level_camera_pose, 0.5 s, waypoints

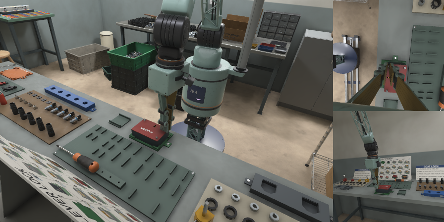R 20 472 606, -1 100 0, -59 0 -81, 7. Base. Camera 1386, 3 56 83, 100 -5 0
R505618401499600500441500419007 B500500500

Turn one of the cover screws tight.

R505618401500600500401500486000
